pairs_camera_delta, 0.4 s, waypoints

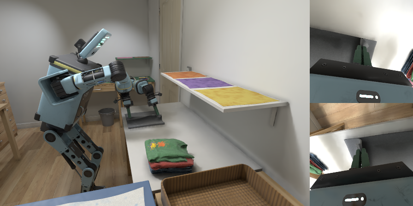R -193 102 1345, 19 98 2, -22 3 98, 4. L 22 83 1394, 37 93 5, 21 -3 -98, 3. Base. Camera 598, -1 -95 -33

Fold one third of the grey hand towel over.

R: position x=-3 y=+14 z=+21 rotation rx=-10.3 ry=+1.0 rz=-2.5 grip=+1 | L: position x=-4 y=+14 z=+20 rotation rx=-10.8 ry=+1.0 rz=-1.3 grip=-3 | base forward=+0 left=+0 turn_left=+0.0
